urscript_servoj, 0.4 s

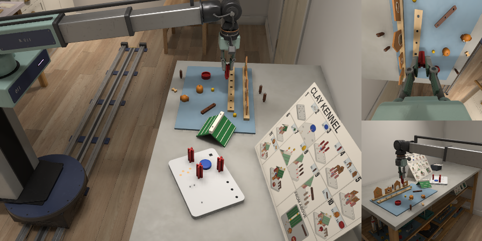R joints -5 96 233 226 0 -96 87, 961 84 152, 0 1 -100, -99 -15 -1, 15. Torso joints 615. Camera 936 -1012 826, -12 74 -66, 99 12 -4
servoj([-0.0904, 1.6747, 0.233, 0.226, 0.0057, -1.6695, 1.5149])
rq_move(214)
set_torso([0.615])

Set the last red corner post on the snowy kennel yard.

servoj([0.0511, 1.6797, 0.225, 0.217, 0.0008, -1.6793, 1.2390])
rq_move(230)
